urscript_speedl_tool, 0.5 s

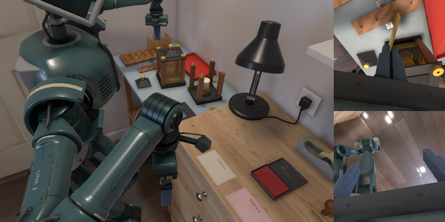R -10 521 345, 0 100 -1, 13 -1 -99, 110. L -51 616 1287, 1 100 -1, 98 -1 -18, 2. Base. Camera 1597, 0 67 75, 100 0 0

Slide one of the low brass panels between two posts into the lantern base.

speedl(in_tool([0.000, 0.000, 0.000, 0.00, 0.00, 0.00]), a=5) # right
rq_move(0) # right
speedl(in_tool([-0.103, 0.177, -0.112, -0.01, -0.02, 0.76]), a=5) # left
rq_move(254) # left
set_base([0.000, 0.000, 0.000])
